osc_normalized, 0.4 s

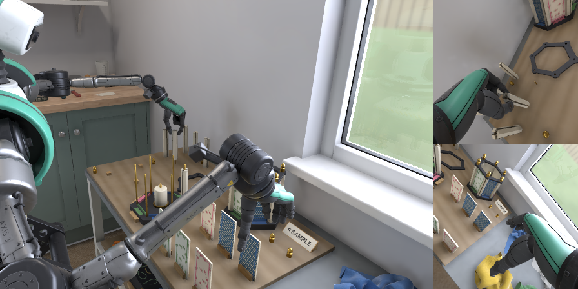R 469 -437 237, 0 2 -100, 89 46 1, 96, tips 15 -12 123, 21 106 124, 4 106 125, -13 107 122, -28 104 102. L 610 318 158, 0 1 -100, -85 52 0, 7, tips 15 -30 124, 16 -61 125, 7 -43 65, -10 -41 57, -20 -38 56. Base. Camera 119 -873 637, 46 80 -38, 87 -48 4

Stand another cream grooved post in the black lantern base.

[0.000, 0.000, 0.000, 0.000, 0.000, 0.000, -1.00, 0.000, 0.000, 0.000, 0.000, 0.000, 0.000, 0.000, 0.000, 0.000, 0.000, 0.000, 0.000, 0.000, 0.000, 0.000, -0.126, -0.303, 0.294, 0.003, 0.010, -0.124, 1.00, 0.000, 0.000, 0.000, 0.000, 0.000, 0.000, 0.000, 0.000, 0.000, 0.000, 0.000, 0.000, 0.000, 0.000, 0.000, 0.000, 0.000, 0.000]
